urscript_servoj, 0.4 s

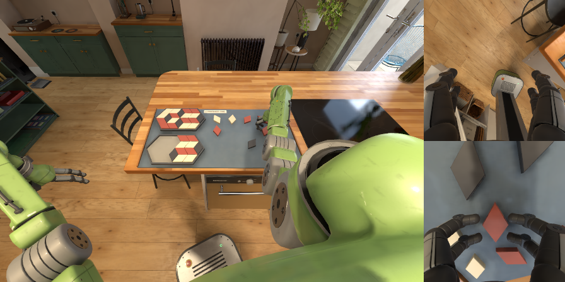R joints 41 43 8 50 136 125 52, 514 -575 23, 0 0 -100, 74 68 0, 43, tips 19 -30 131, 18 29 131, -18 29 130, -18 -29 131. L joints 23 0 83 33 67 -156 151, 507 380 154, 0 0 -100, 29 -96 0, 126, tips 18 74 147, 18 -74 147, -18 -74 147, -18 74 147. Torso joints 801. Base. Head -25 53. Camera 102 -32 710, 55 -25 -80, -42 -91 0
servoj([0.7169, 0.7475, 0.1343, 0.8746, 2.3704, 2.1878, 0.9133]) # right
rq_move(168) # right
set_thumb([0.019, -0.030, 0.131]) # right
set_index([0.018, 0.029, 0.131]) # right
set_middle([-0.018, 0.029, 0.130]) # right
set_ring([-0.018, -0.029, 0.131]) # right
servoj([0.4080, 0.0061, 1.4458, 0.5724, 1.1726, -2.7264, 2.6326]) # left
rq_move(0) # left
set_thumb([0.018, 0.074, 0.147]) # left
set_index([0.018, -0.074, 0.147]) # left
set_middle([-0.018, -0.074, 0.147]) # left
set_ring([-0.018, 0.074, 0.147]) # left
set_torso([0.801])
set_base([0.000, 0.000, 0.0000])
set_head([-0.4307, 0.9181])

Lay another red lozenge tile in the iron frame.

servoj([0.7160, 0.7504, 0.1169, 0.8689, 2.3923, 2.1522, 0.9362]) # right
rq_move(195) # right
set_thumb([0.019, -0.024, 0.131]) # right
set_index([0.018, 0.021, 0.131]) # right
set_middle([-0.018, 0.021, 0.130]) # right
set_ring([-0.018, -0.021, 0.131]) # right
set_base([0.000, 0.000, 0.0002])
